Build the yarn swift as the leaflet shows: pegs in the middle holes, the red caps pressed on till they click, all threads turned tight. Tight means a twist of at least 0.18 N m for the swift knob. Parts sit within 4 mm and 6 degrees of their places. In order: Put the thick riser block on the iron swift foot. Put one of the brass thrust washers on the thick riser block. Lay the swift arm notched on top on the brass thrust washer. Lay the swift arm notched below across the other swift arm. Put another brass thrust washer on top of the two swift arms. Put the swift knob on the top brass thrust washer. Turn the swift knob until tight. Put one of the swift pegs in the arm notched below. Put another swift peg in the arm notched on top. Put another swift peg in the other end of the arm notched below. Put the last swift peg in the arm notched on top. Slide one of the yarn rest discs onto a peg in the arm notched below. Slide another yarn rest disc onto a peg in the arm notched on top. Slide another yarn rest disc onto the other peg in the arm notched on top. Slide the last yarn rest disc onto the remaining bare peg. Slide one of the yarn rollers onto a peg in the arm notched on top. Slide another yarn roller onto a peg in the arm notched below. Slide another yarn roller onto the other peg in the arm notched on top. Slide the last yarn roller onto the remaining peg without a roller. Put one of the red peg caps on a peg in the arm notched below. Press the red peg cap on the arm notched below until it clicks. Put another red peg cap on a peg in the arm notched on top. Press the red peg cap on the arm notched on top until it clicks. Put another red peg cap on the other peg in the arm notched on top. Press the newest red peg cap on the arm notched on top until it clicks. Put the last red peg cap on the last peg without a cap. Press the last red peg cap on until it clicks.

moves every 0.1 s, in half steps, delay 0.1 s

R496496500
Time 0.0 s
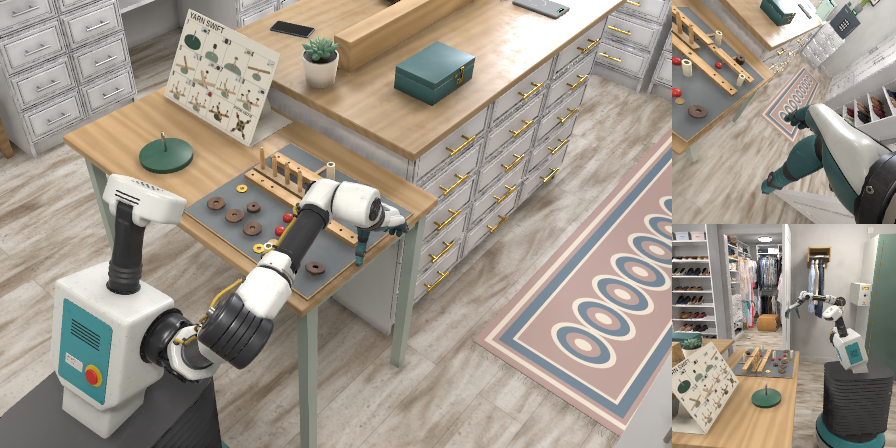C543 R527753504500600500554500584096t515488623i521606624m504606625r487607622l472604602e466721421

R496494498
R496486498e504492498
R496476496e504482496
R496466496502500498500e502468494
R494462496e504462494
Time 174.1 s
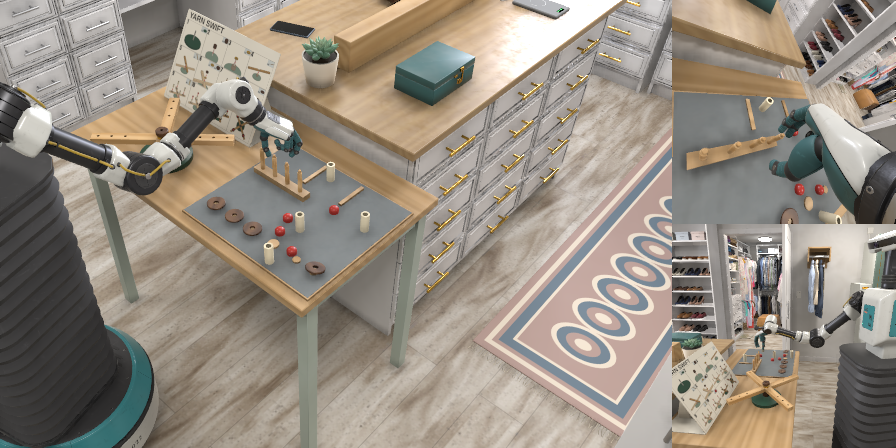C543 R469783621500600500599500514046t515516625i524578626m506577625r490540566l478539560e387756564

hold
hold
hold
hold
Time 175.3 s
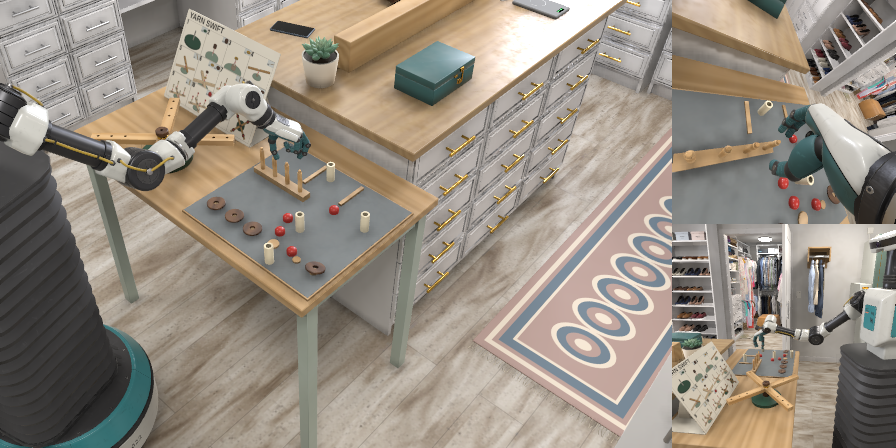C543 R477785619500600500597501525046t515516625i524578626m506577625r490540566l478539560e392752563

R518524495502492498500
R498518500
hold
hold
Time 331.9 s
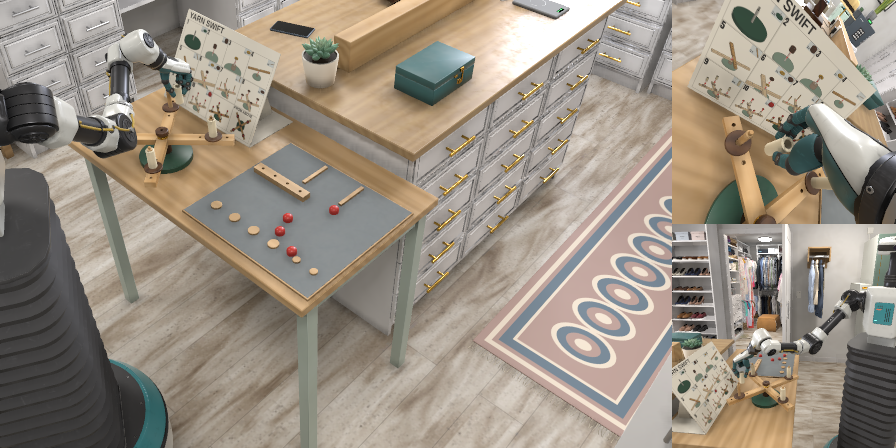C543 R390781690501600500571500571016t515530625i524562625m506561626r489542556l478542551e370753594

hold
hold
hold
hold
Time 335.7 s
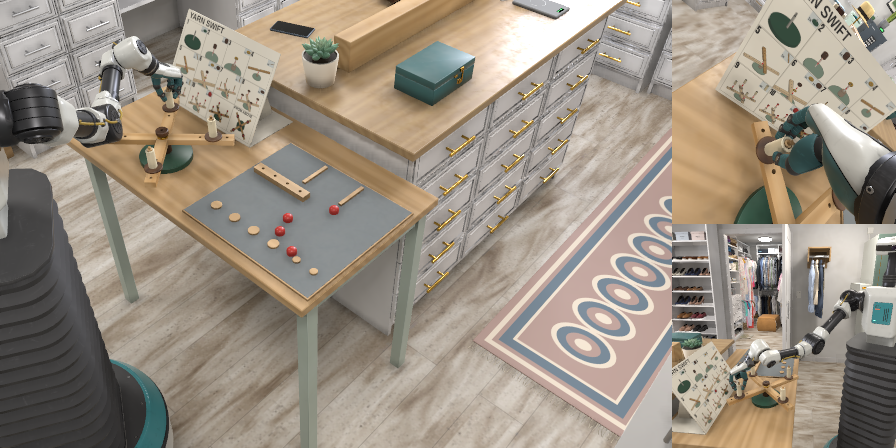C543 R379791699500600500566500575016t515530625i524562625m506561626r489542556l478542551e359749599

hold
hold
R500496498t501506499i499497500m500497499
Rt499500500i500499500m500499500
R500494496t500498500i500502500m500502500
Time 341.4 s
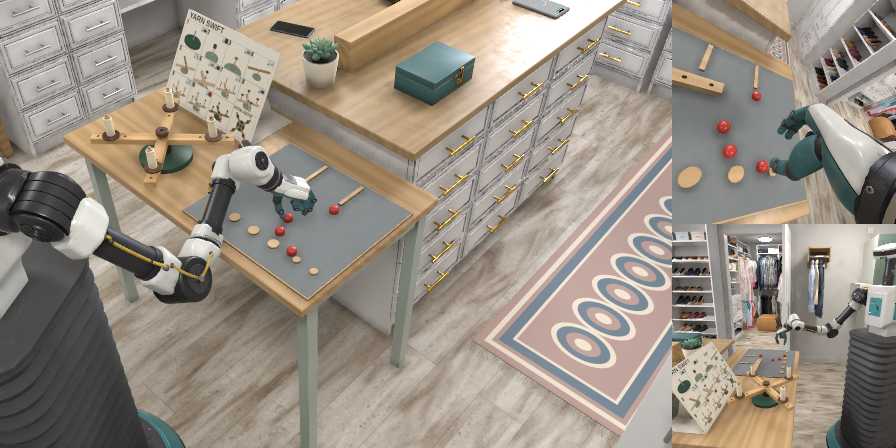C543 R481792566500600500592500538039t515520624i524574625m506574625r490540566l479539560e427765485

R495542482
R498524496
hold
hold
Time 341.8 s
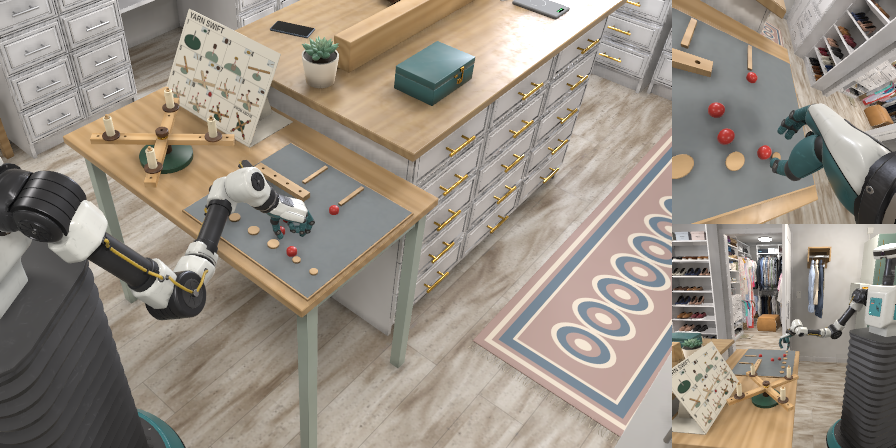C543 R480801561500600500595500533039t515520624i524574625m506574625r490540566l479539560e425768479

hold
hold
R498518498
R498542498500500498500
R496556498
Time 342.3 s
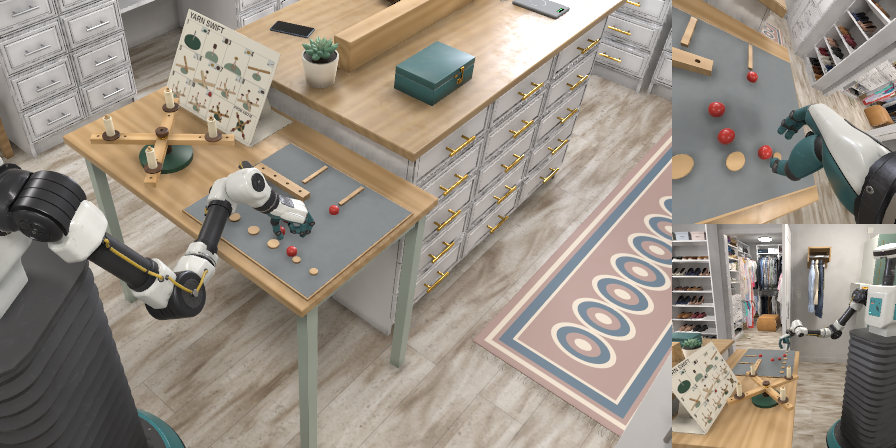C543 R480802561500600500594500533039t515520624i524574625m506574625r490540566l479539560e425768479

R496554500
R498544498
R498530498
R498512500
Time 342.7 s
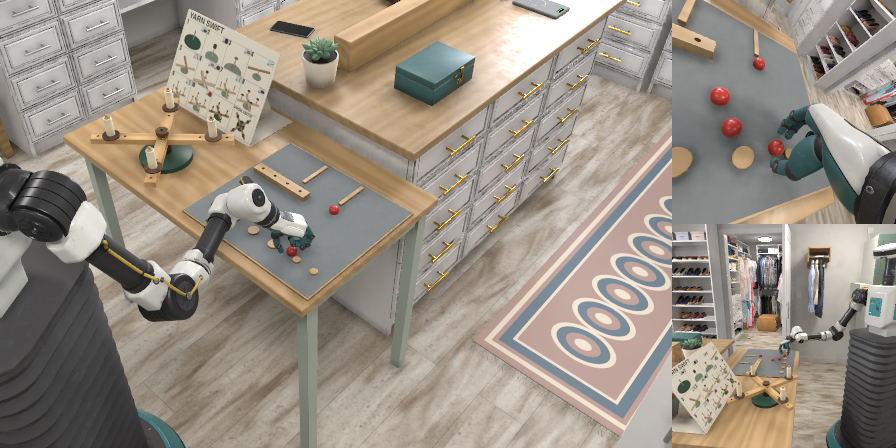C543 R480814560500600500594500533039t515520624i524574625m506574625r490540566l479539560e421770479

R498502500
hold
hold
Rt500505500i500495500m500495500
hold
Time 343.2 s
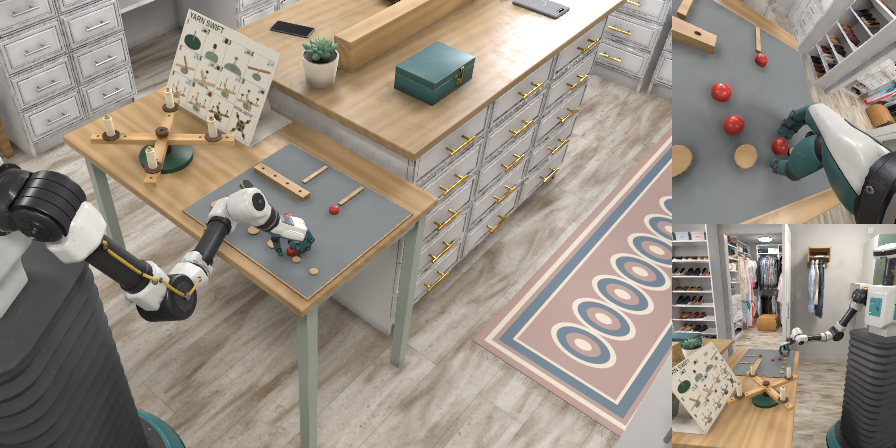C543 R480816561500600500594500533039t515520624i524574625m506574625r490540566l479539560e420770480

Rt500505500i500495500m500495500
Rt500505500i500495500m500495500
Rt500505500i500495500m500495500
Rt500505500i500495500m500495500
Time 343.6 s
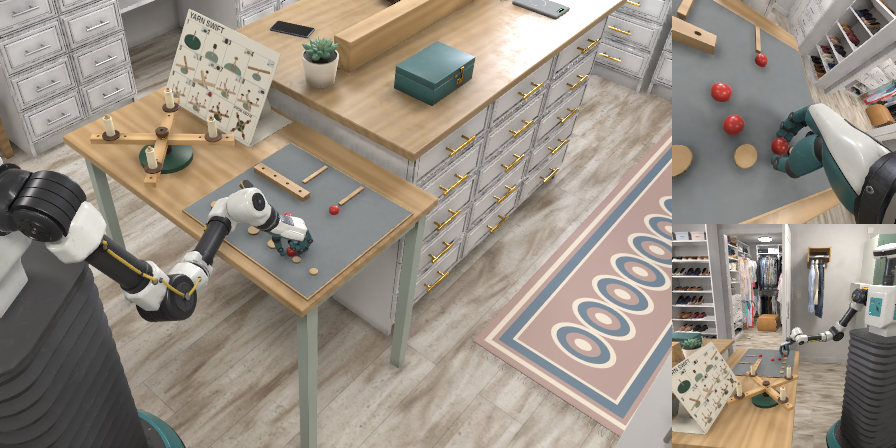C543 R480816560500600500595500533026t515525625i524567625m506567626r490540566l479539560e420770480

Rt500505500i500495500m500494500
Rt500502500i499499500m500499500
Rt501508498i499497499m500497498l500500499
Rt501515496i499495498m500494497r500500497l500500497
Rt502519494i499492497m500491496l501500497
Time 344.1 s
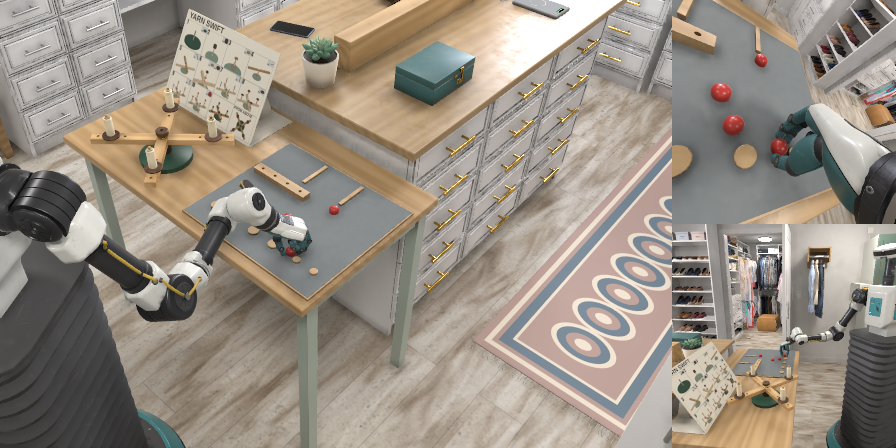C543 R480816560500600500595500533023t515526625i524564626m506564626r490540566l478539560e420770480

Rr500500497
Rt502518495i498491498m499490497r500500497l501501498
Rl501500498
Rt501517495r500500497l500500498
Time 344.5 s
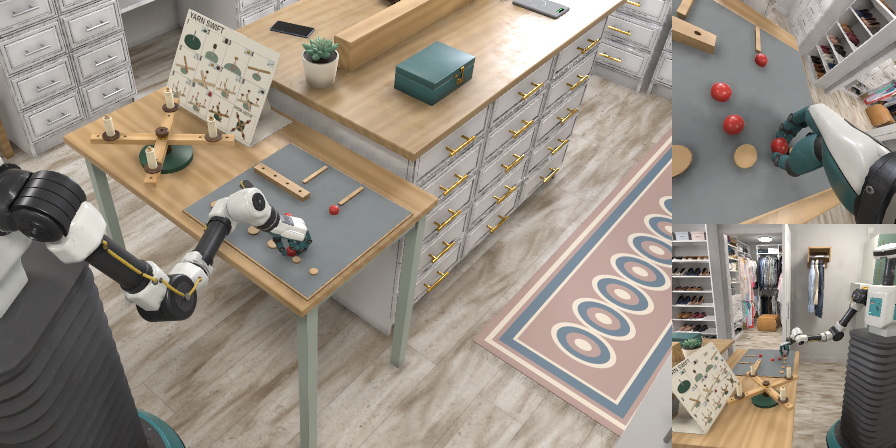C543 R480816560500600500595500533020t515529624i524564625m506564625r490540562l479540557e420770480

Ri499491497m500491496r500500497l500500498
hold
Rt501518495r500501498l500501498
hold
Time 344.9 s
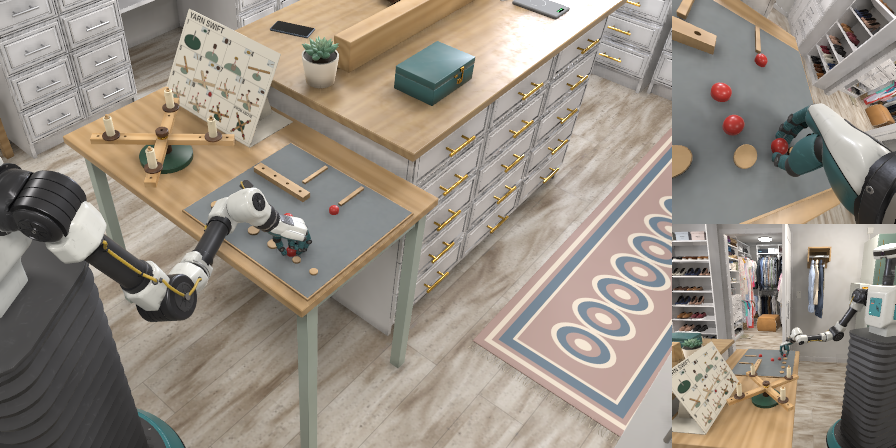C543 R480816560500600500595500533020t515528624i524563625m506563626r490540559l479540554e420770480

R498490500
R498476500r500501499l500501498
R500456502
R500438506
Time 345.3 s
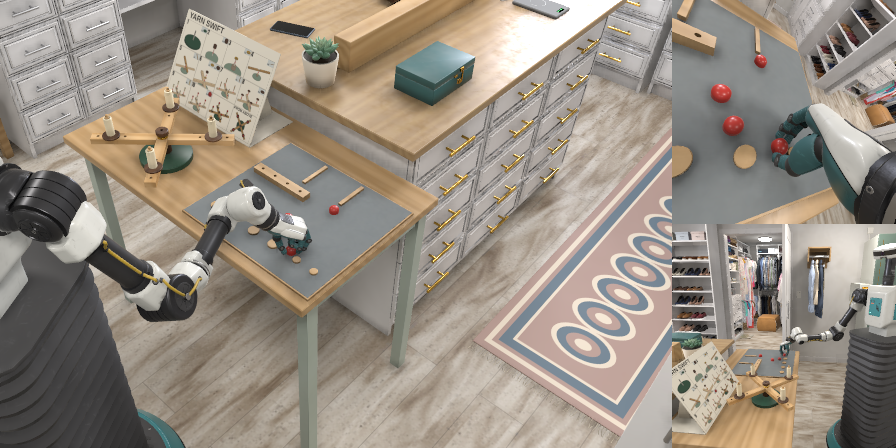C543 R480814561500600500595500533020t515528624i524563625m506563625r490541558l478541552e420770479

R501422518r499501499
R503410534
R505404544
R506404548
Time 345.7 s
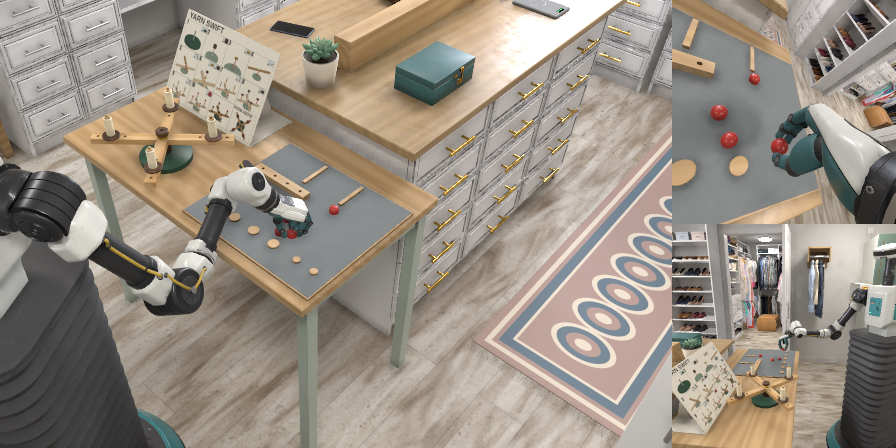C543 R480800564501600500595499533020t515528624i524563625m506563625r490542556l478542551e424767483

R506408548
R505410546
R505420538
R504438528
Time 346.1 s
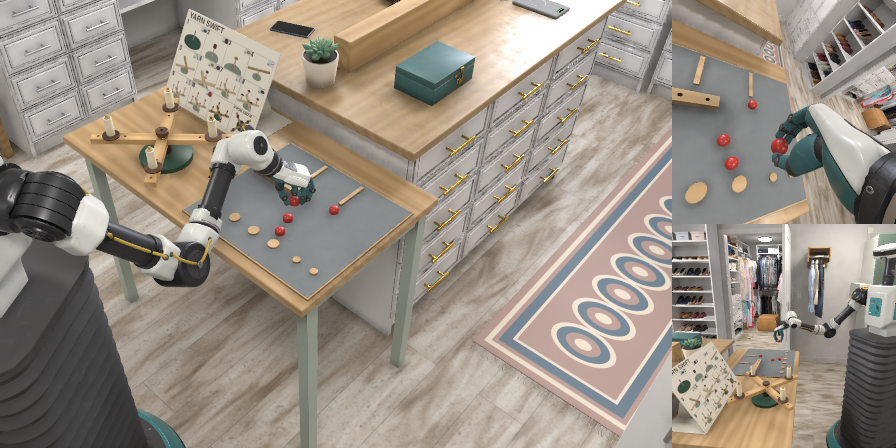C543 R482781574500600500594500533020t515528624i524563625m506563625r490542556l478542551e425761498

R501462516
hold
hold
hold
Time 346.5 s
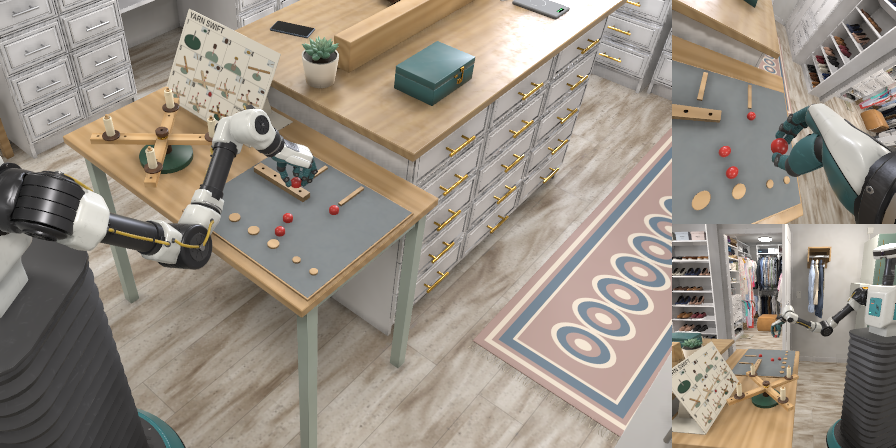C543 R483773578500600500594500533020t515528624i524563625m506563625r490542556l478542551e426757505

B502501503
B508504512
B516509525
B524513538
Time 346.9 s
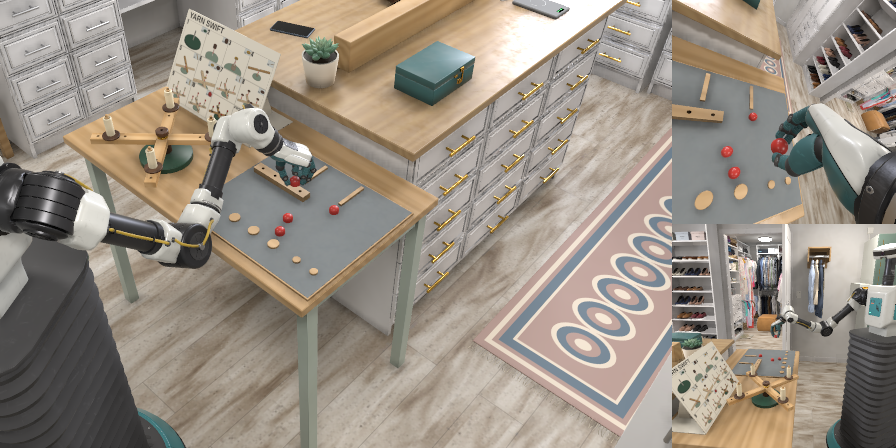C543 R481773581500600500594500534020t515528624i524563625m506563625r490542556l478542551e425758507

B531517550
B537521559
B541524566
B543525569
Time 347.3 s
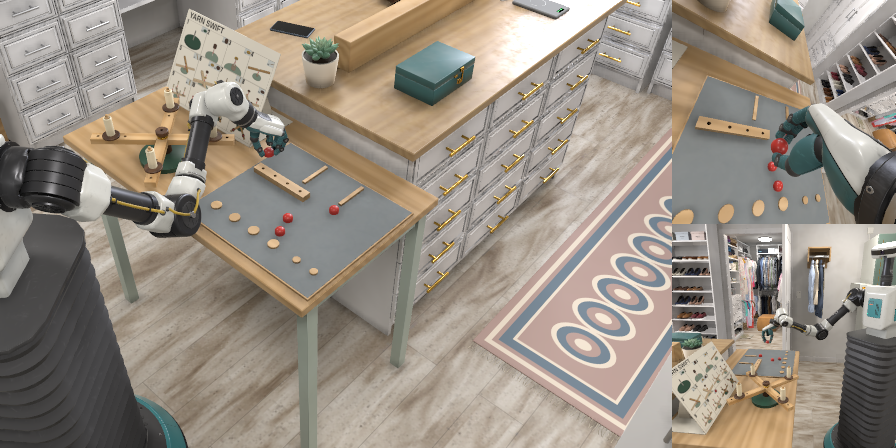C543 R459773614500600500588500547020t515528624i524563625m506563625r490542556l478542551e414758533

B543526569
B542525568
R498494496 B539523563
B535520556
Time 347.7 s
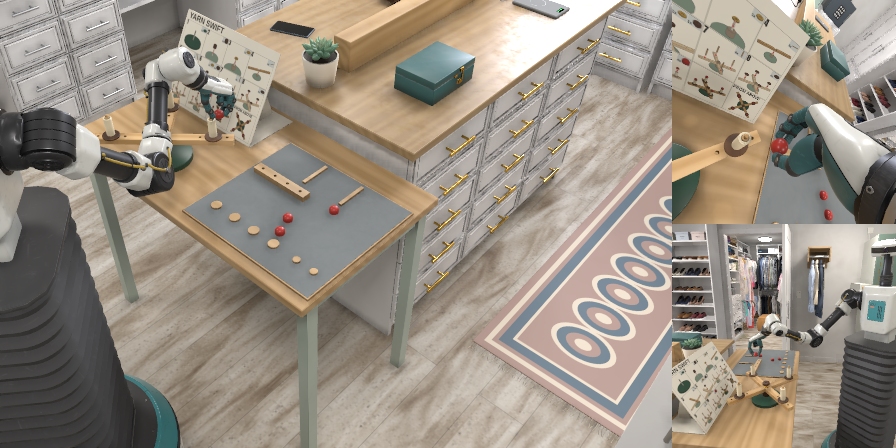C543 R420773657500600500577500564020t515528624i524563625m506563625r490542556l478542551e393758567

B529517547
B521512535
B513507521
Rt500518495r500501499
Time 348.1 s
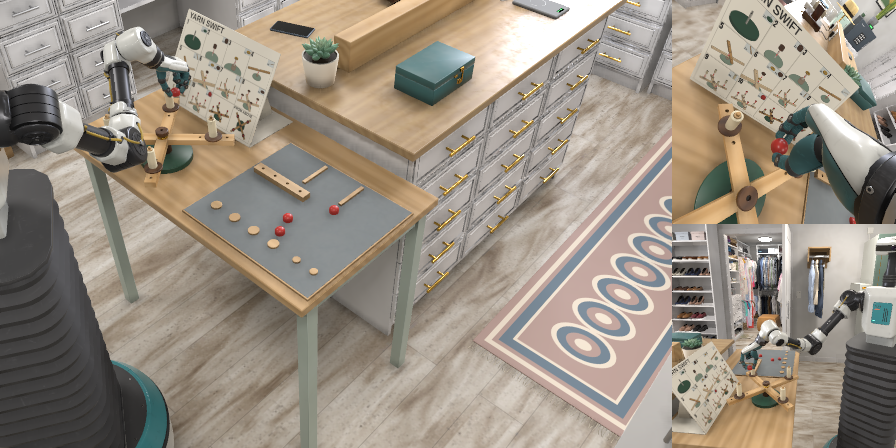C543 R388773681501600500567500574020t515528624i524563625m506563625r490542556l478542551e375758587

hold
hold
hold
hold
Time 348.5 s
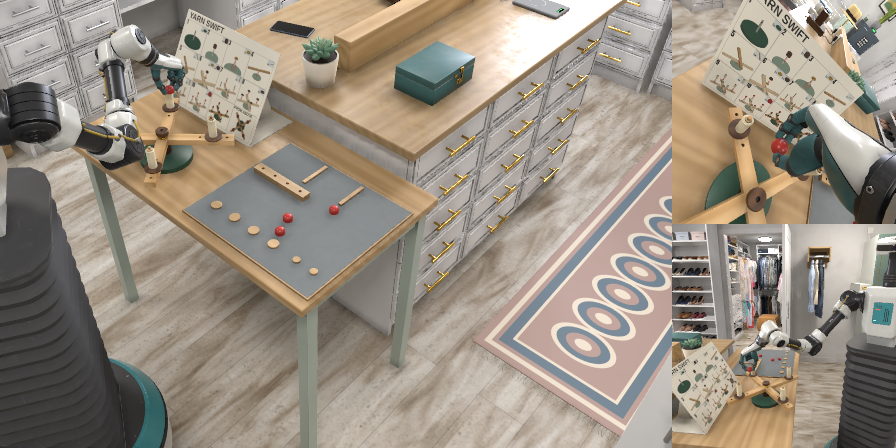C543 R386773681500600500566500575020t513528624i524563625m506563625r490543556l478542551e373758589

hold
hold
hold
hold
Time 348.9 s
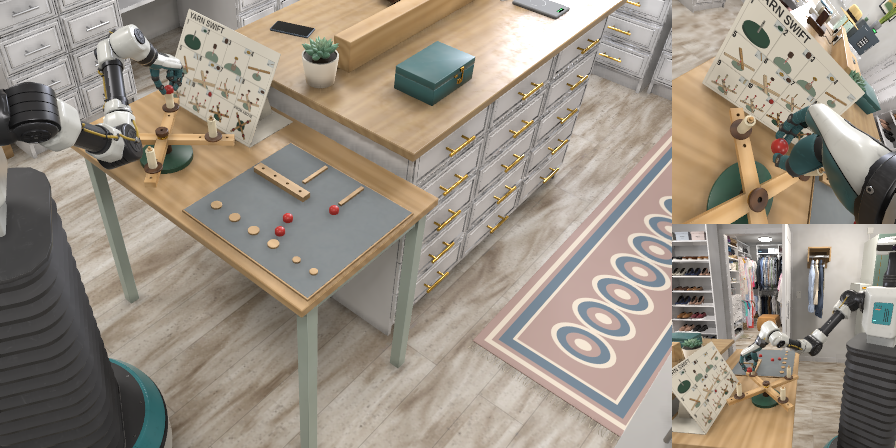C543 R385773682500600500566500575020t513528624i524563625m506563625r490543556l478542551e372758590

hold
R498496500t503518495
R491494515
R486492533
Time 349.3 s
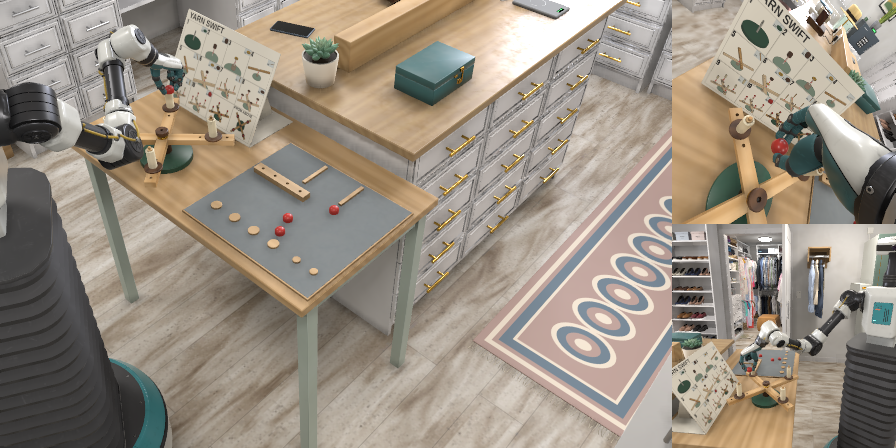C543 R385773682500600500566500575020t513528624i524563625m506563625r490543556l478542551e372757590

R481490548
R480490552
R481490548
R483490541
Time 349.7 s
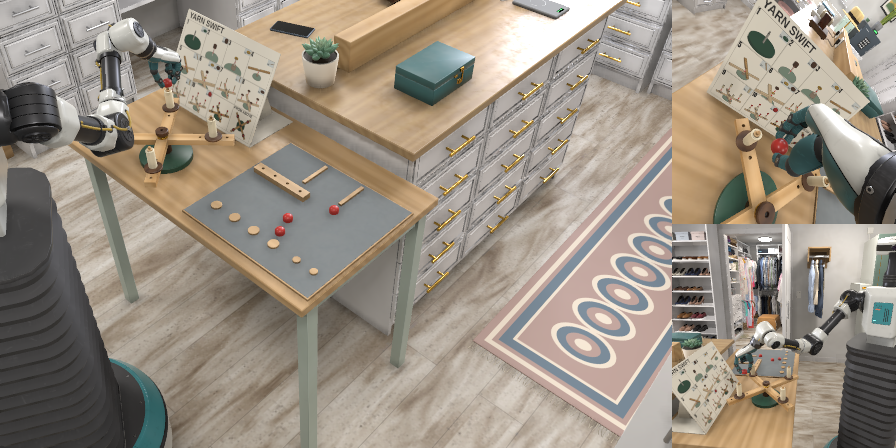C543 R382772691500600500566500575020t514528625i524563625m506563625r490543556l478542551e365752597

R488490529
R491492519
R495494508
hold
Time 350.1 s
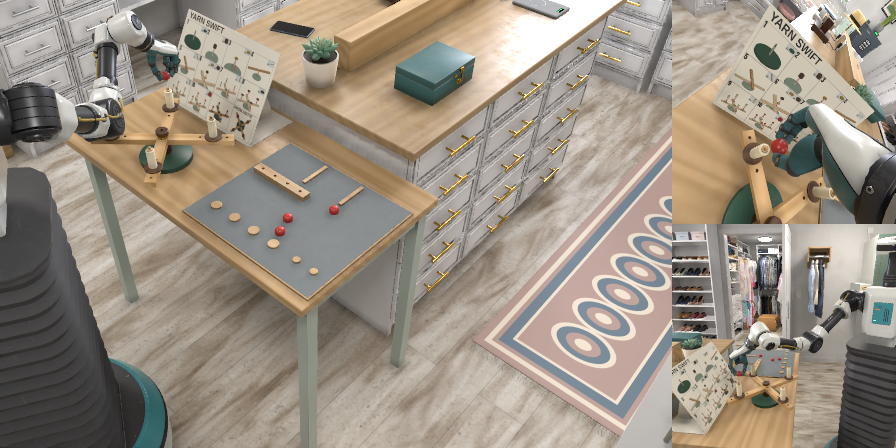C543 R379771698500600500566500575020t514528625i524563625m506563625r490543556l478542551e360746602

hold
hold
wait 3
R500516500
R498532500
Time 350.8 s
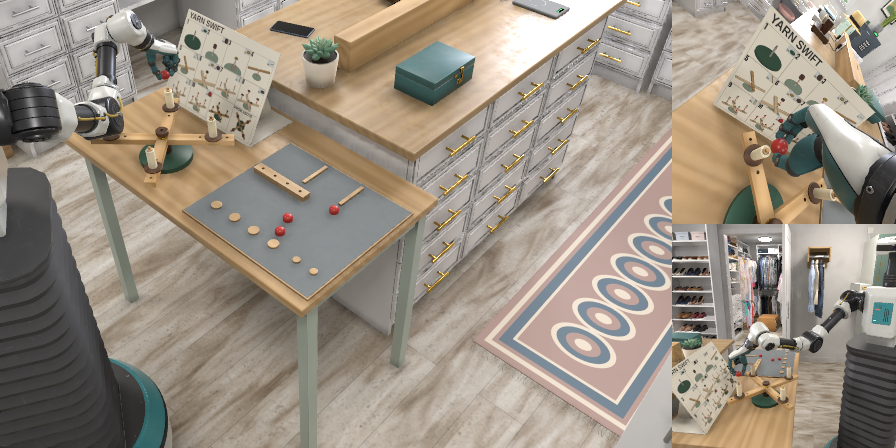C543 R379771699500600500566500575020t514528625i524563625m506563625r490543556l478542551e360746603

R498536498
R498526498
R498516498
R498508496
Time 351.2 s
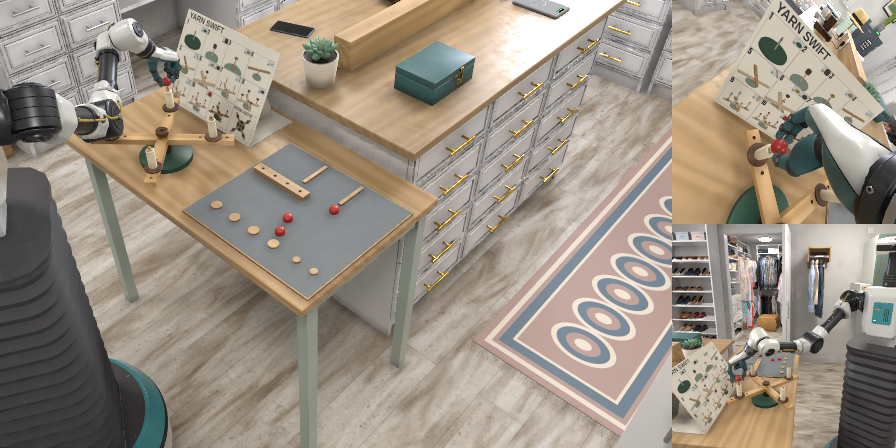C543 R379778699500600500566500575020t514528625i524563625m506563625r490543556l478542551e359747602

R498504496
R500504496
R500504498
R500504498
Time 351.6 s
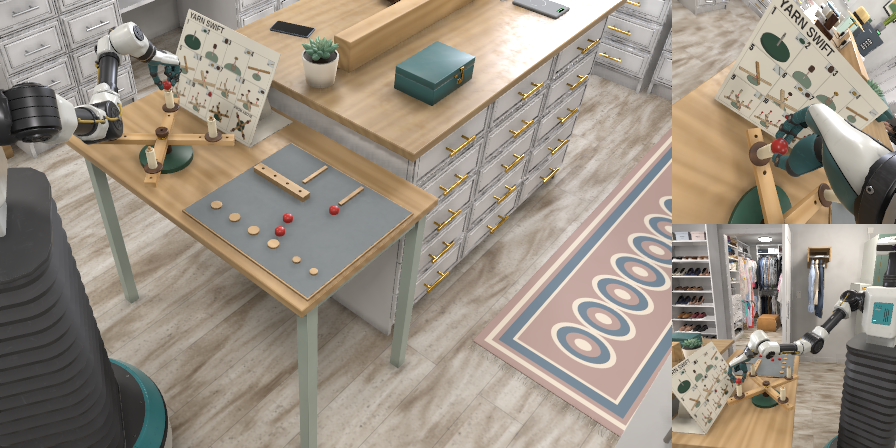C543 R379780699500600500566500575020t514528625i524563625m506563625r490543556l478542551e359748601

R498502498
hold
hold
hold
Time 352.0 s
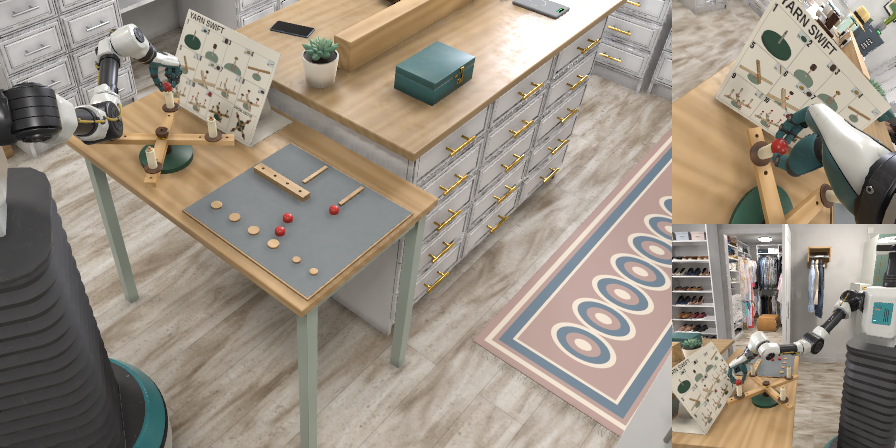C543 R379782699500600500566500575020t514528625i524563625m506563625r490543556l478542551e359748601

R500494496t502517495i498493498m500493497
R500492496t501508498i499497499m500497499
Rt500499500i500501500m500501500
R498490498t500497500i501502500m500502500
R498478498t500496500i500504500m500504500
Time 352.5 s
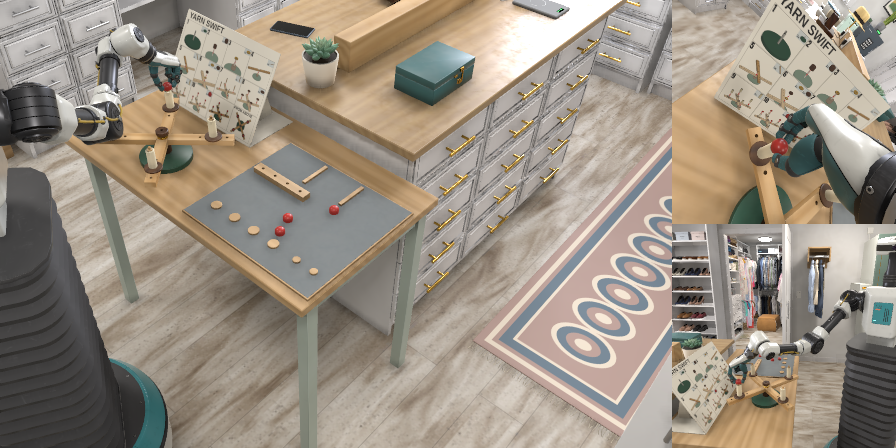C543 R379781699500600500566500575023t514527625i524564625m506565626r490543556l478542551e359748601

R498468498i500503500
R500474496m500503500r500499501l500499501
Rt501500500i500501500r500499502
Rt501501500r500498506l501498505
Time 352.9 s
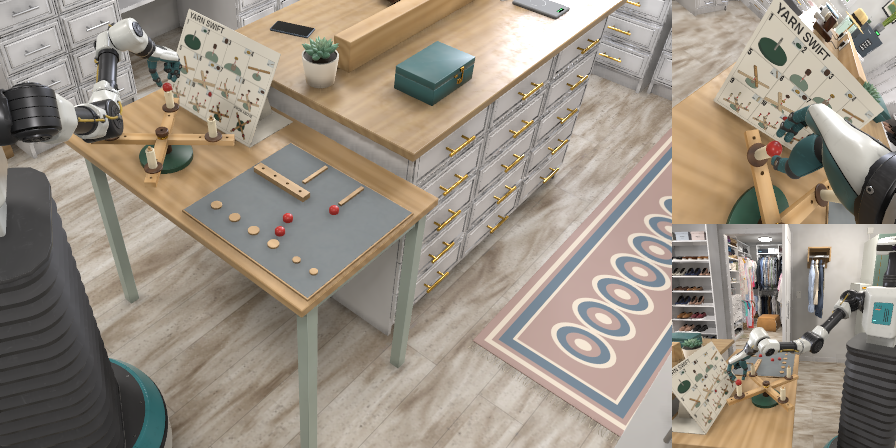C543 R379777699500600500566500575029t514524625i524568625m506568625r490542556l478541551e359747602

Rr500499504l501499504
Rl501498504
Rt500506500i500496500m501495500r500500506l500499505
hold
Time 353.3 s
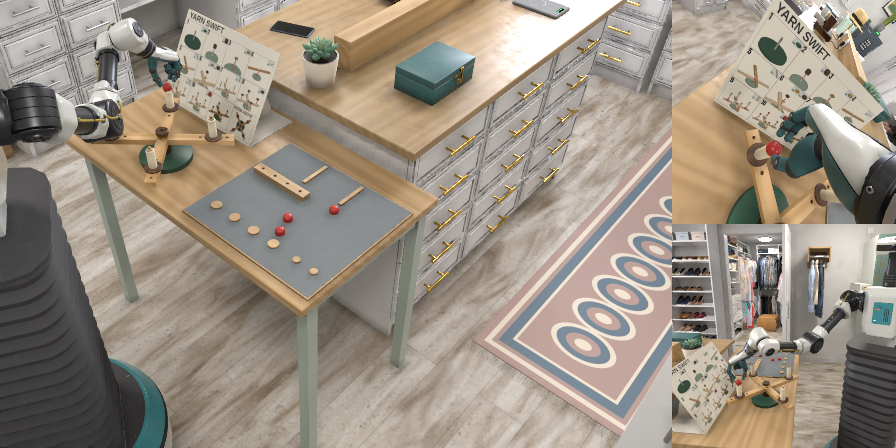C543 R379777699500600500566500575029t515525625i524568625m506569625r490541561l479539556e360747602

R498498498t500505500i500495500m500495500
R498500498t500505500i500495500m500494500r500500501
Rt500504500i500495500m500494500
R500500496t500505500i500495500m500494500
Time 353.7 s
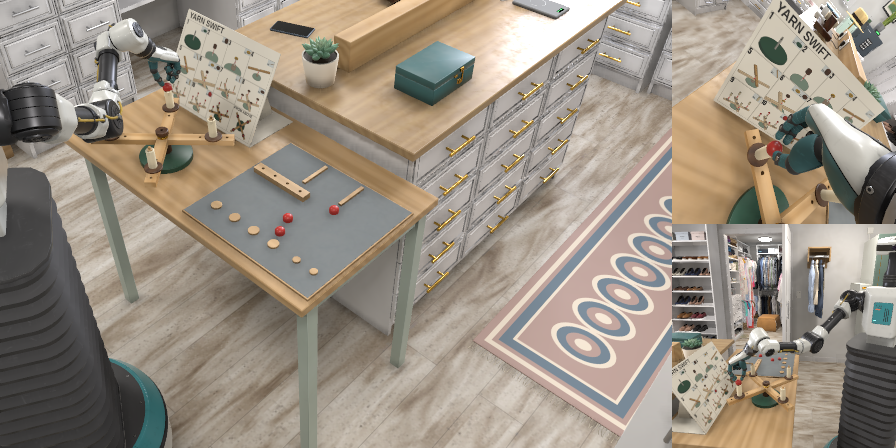C543 R379778699500600500566500575015t515532625i524562625m506561626r490541566l478539560e359747602

R500504496t500505500i500495500m500494500
R500510496t500505500i500495500m500494500
R498516496t500506500i500495500m500500499
R498524496t500507499i499495500
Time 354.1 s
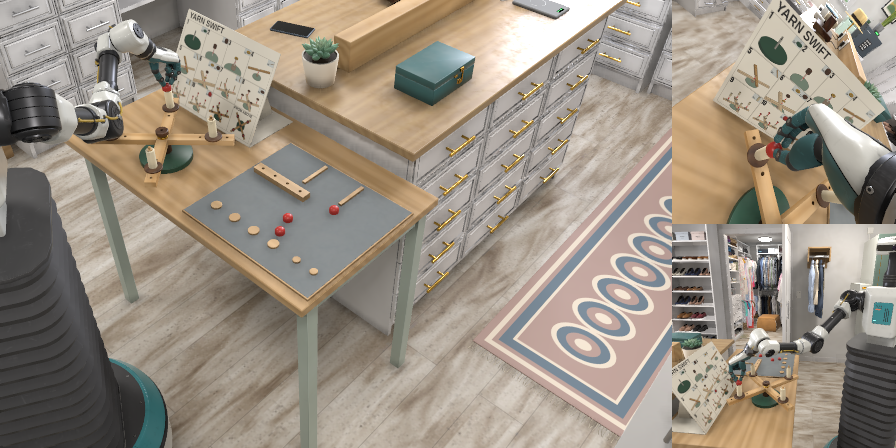C543 R379778699501600501566499575006t515535625i524556625m507556626r490541566l478539560e360747601

R496528496t500508499i499495500
Rt501509497i499496498m499493498r500500499l501501499
R498526496r500500498l501501498
hold
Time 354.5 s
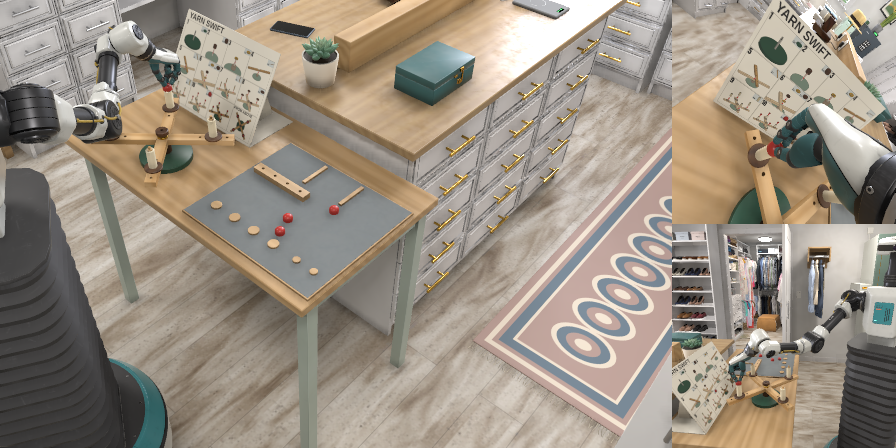C543 R379779699501600502566498575003t514538625i524554626m506559626r490541566l479539559e359747602

Rr500500498
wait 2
R498500494t502507498i499500500m500496499
R499474490t501497499i501508501m501504500r500500501
R516462469t501486500i501515501m501513500r500500502l500500502
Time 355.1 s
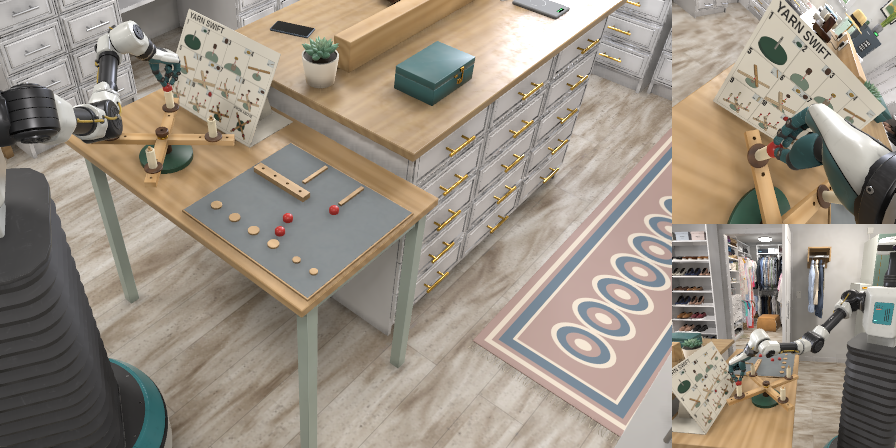C543 R379778699500600501566499575003t514538625i524553625m506558626r490541564l479540558e360747602

R532460443t500480501i500519500m500517500
R533480433i499514500r500500502
R526494446
R514502471m500502500
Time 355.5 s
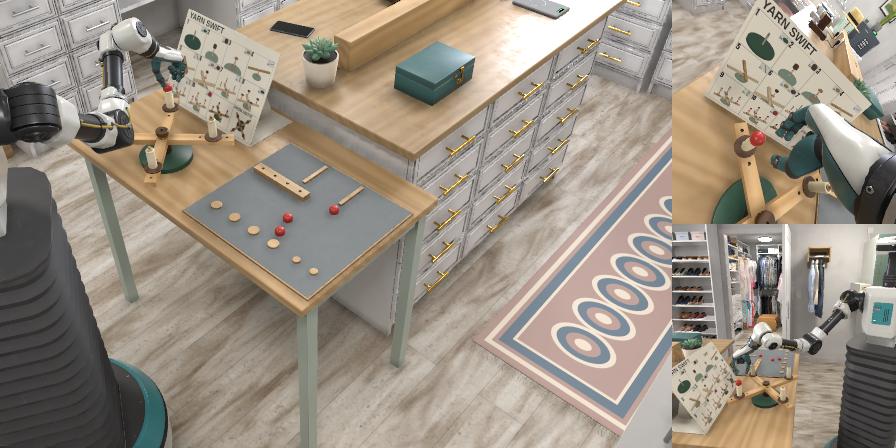C543 R385773691501600501566499575034t515522625i524571625m506572625r490541566l479540559e367753596

hold
hold
R498496498
hold
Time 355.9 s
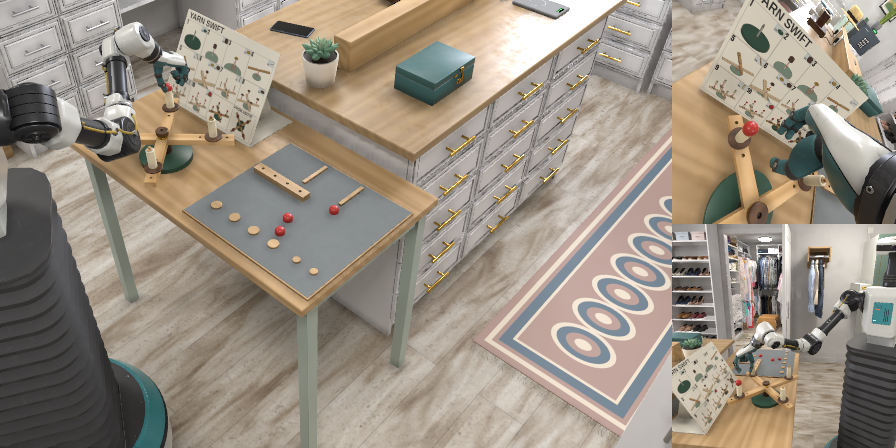C543 R386774688500600500566500575038t515520625i523574626m506574625r490541566l479540560e370755593

hold
hold
hold
R498496498500498500500 B498497495
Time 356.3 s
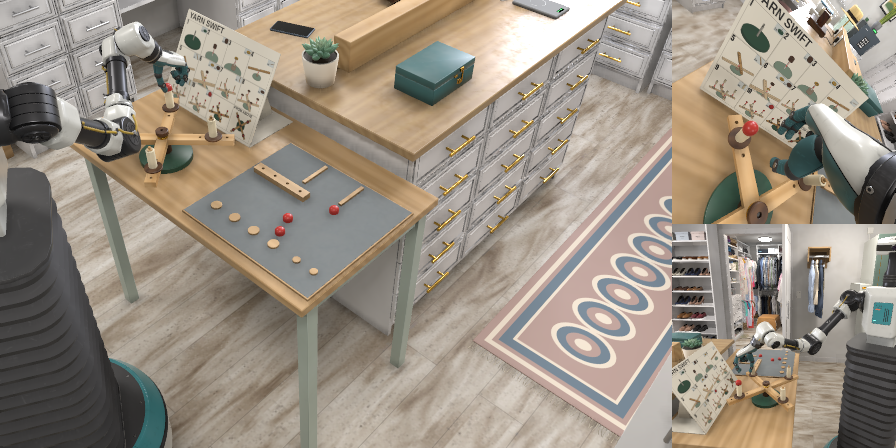C543 R387774687500600500566500575039t515520625i523574626m506574625r490541566l479540560e370755593

B495491485
B491484474
B488479465
B485474457
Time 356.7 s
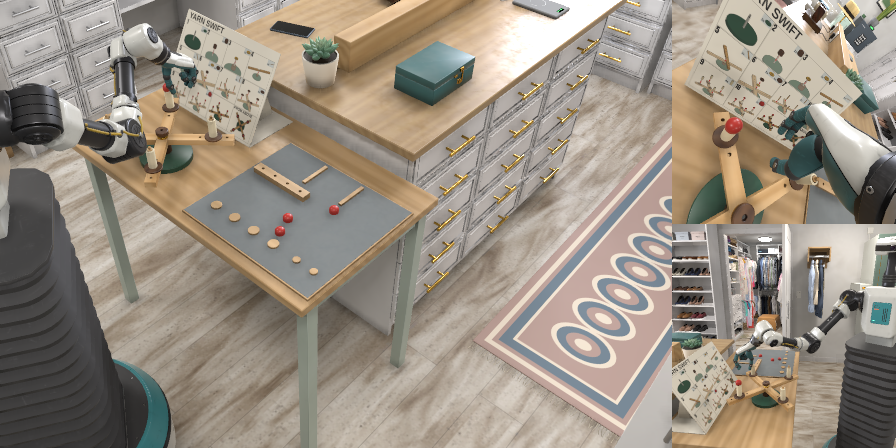C543 R397774684501600500568500573039t515520625i523574626m506574625r490541566l479540560e378755590

B482469449
B479466443
B478464440
B477463438
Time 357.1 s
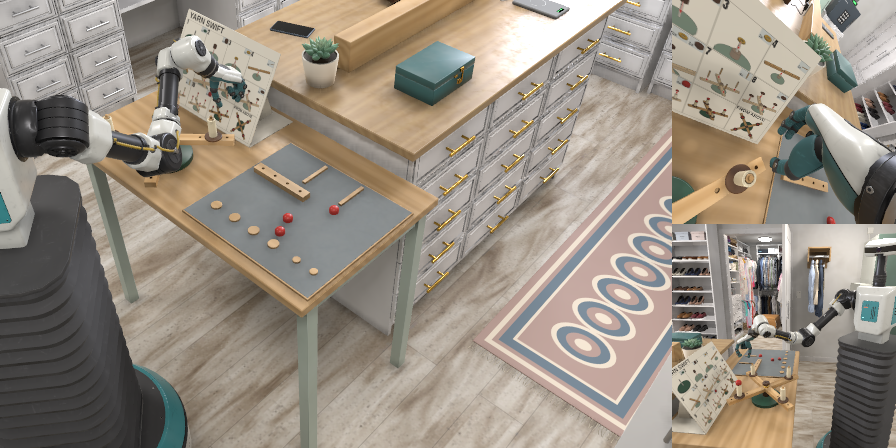C543 R435774666500600500578500562039t515520625i523574626m506574625r490541566l479540560e402755575

B477464438
B478465440
B480467445
B483471451
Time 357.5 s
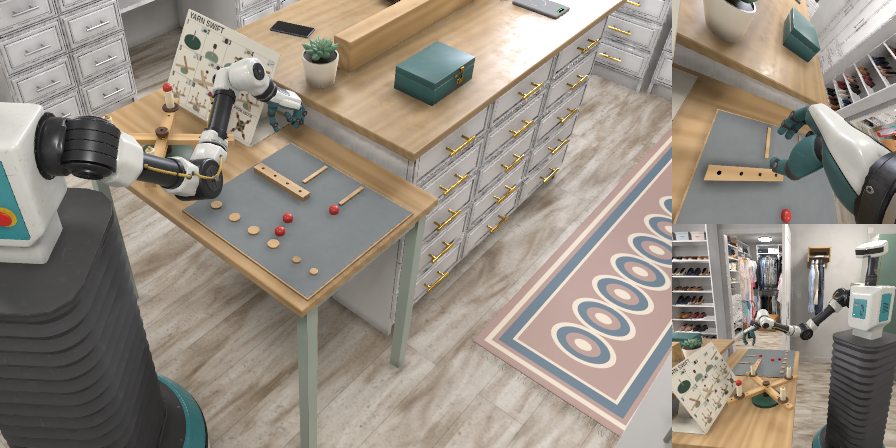C543 R478774635500600500588500547039t515520625i523574626m506574625r490541566l479540560e428755553

B485475458
B488480467
B492486477
B496493487
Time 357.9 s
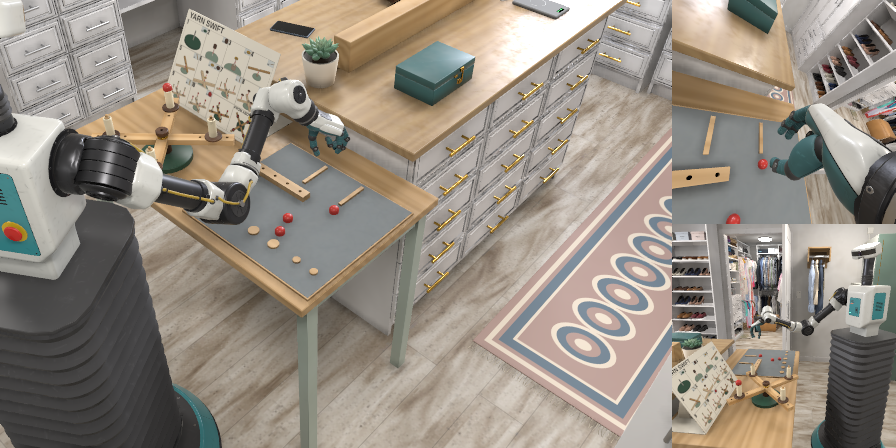C543 R503774610500600500594500535039t515520625i523574626m506574625r490541566l479540560e444755535

hold
hold
hold
hold
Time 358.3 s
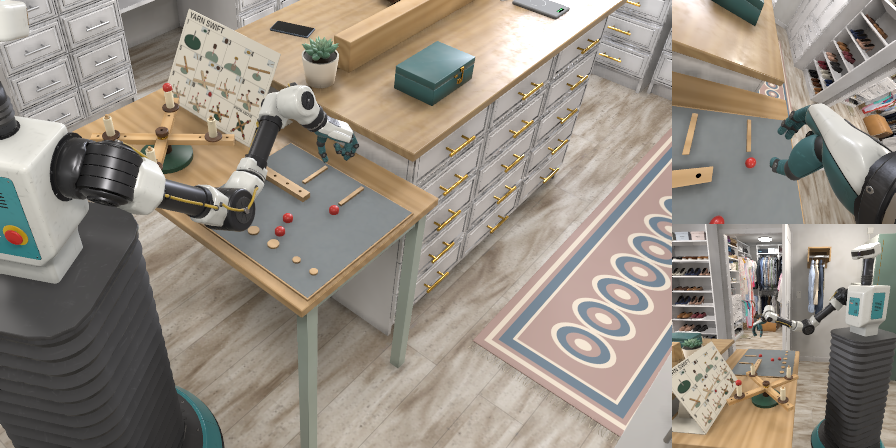C543 R507774605500600500594500533039t515520625i523574626m506574625r490541566l479540560e446755532

hold
hold
hold
hold
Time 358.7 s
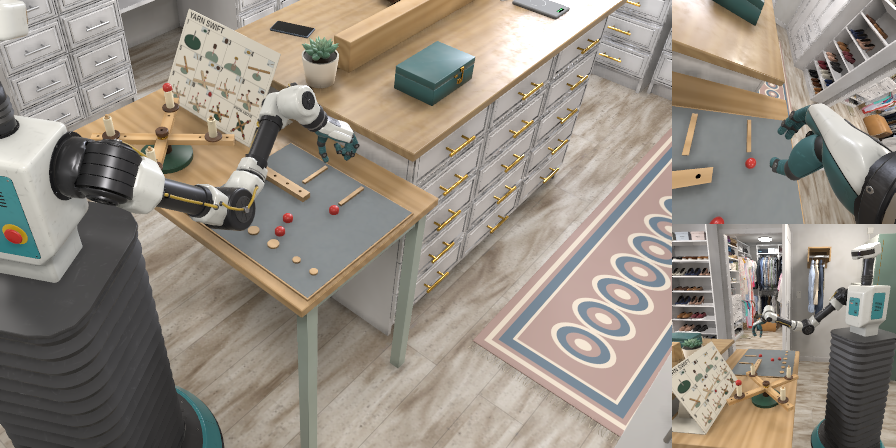C543 R508774605500600500594500533039t515520625i523574626m506574625r490541566l479540560e446755531

hold
hold
R498518494500510500500
R497542490500520500500
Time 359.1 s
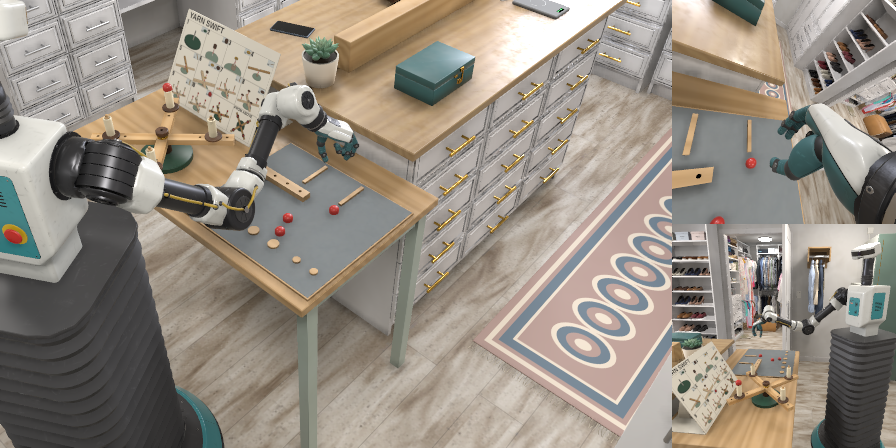C543 R507774605500600500594500533039t515520625i523574626m506574625r490541566l479540560e446755532

R497568486500528500500
R497578484500534500500
R497582484500536500500
R497574486500532500500
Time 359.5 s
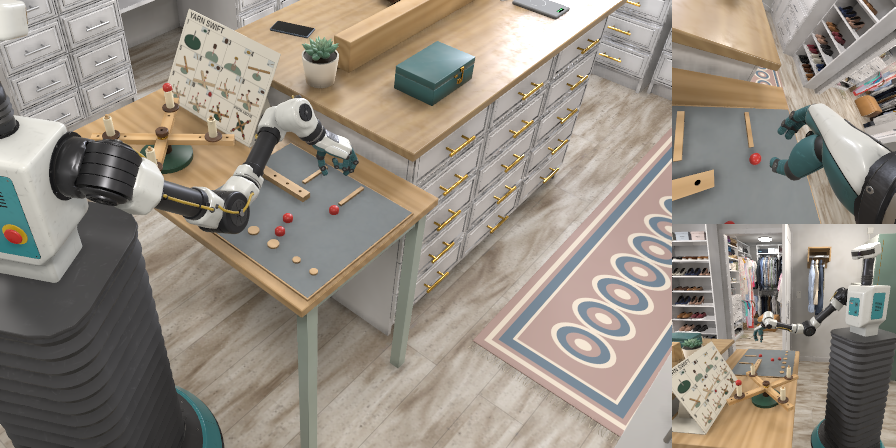C543 R507787603500600500599500515039t515520625i523574626m506574625r490541566l479540560e443757531

R497558490500522498500
R498542494
R496520498
R498504498
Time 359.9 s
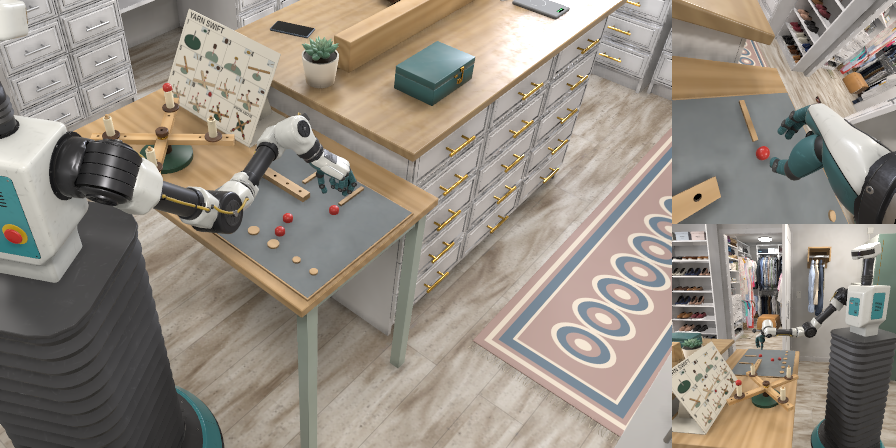C543 R507800601500600500600500499039t515520625i523574626m506574625r490541566l479540560e439759533

R498496498502500500500
hold
hold
hold
